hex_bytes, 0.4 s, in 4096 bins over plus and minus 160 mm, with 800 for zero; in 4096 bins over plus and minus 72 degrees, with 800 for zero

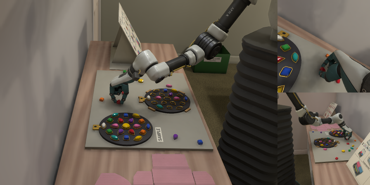R -44 677 1137, 0 100 0, -98 0 21, 5, tips 15 33 125, 16 61 125, 6 44 71, -10 40 63, -21 39 56. Base. Camera 1510, 3 49 87, 100 -6 0

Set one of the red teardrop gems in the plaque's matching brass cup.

62F5936DF8047FE68EFFF8008008008008008008018007ED800800800800800800800800800
